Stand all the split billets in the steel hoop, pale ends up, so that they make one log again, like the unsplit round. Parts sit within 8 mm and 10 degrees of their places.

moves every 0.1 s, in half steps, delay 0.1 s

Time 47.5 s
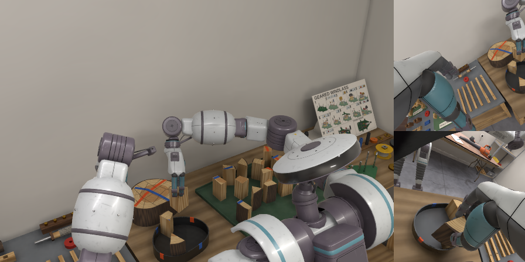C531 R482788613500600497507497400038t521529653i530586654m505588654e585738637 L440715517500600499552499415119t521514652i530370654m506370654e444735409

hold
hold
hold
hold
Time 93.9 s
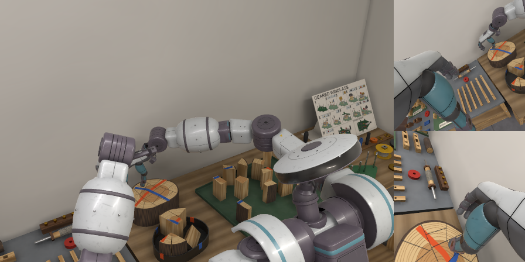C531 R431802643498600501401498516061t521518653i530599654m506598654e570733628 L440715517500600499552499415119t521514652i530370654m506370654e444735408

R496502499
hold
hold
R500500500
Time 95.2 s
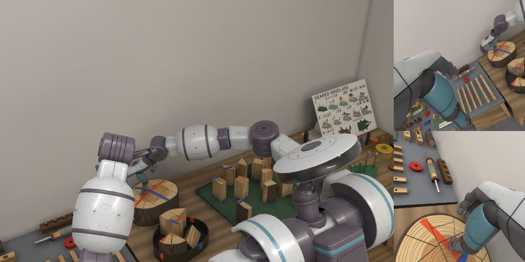C531 R432814642499600501401499516061t521517653i530599654m506598654e569739628 L440715517500600499552499415119t521514652i530370654m506370654e444735408

R500522500
hold
Rt502498501
hold
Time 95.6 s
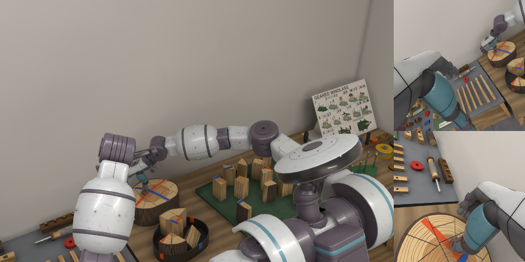C531 R432814642501600501401500516060t520518653i530599654m506598654e568739627 L441715516500600499552499415119t521514652i530370654m506370654e444735408

hold
Rt503499501
hold
hold
R498522500t504499501
R498524500
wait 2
Rt505500500
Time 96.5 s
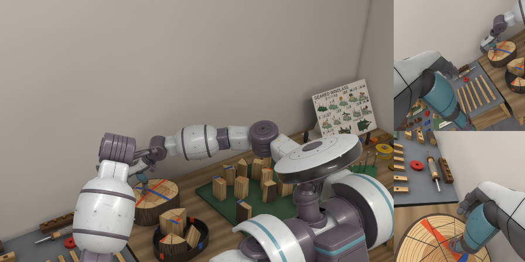C531 R432814642501600501401501515062t520517653i530599654m506598654e568739627 L441715516500600499552499415119t521514652i530370654m506370654e444735408

hold
R500524500501500506500
Rt506501501
R500524500t506502501
hold
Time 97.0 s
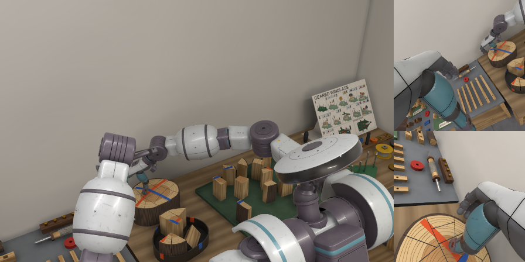C531 R432814642501600501401501515062t520516653i530599654m506598654e568739627 L441715516500600499552499415119t521514652i530370654m506370654e444735408

Rt506502501
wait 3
Rt506503500
hold
hold
R498524498501500506500t507504500
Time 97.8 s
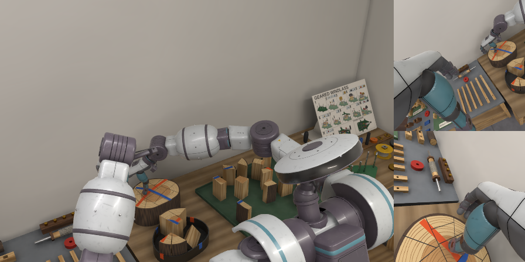C531 R433814642501600501401501515062t521516653i530599654m506598654e569739628 L441715516500600499552499415119t521514652i530370654m506370654e444735408

R498524498501498506500
R498524498
R498524498t507505501
hold
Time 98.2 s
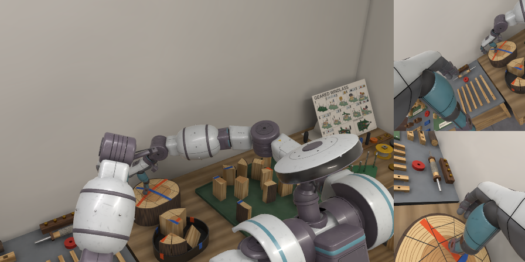C531 R433814642500600501401500513062t521516653i530599654m506598654e569739628 L441715517500600499552499415119t521514652i530370654m506370654e444735408

hold
Rt507506500
hold
Rt507507500
hold
Rt507508500
hold
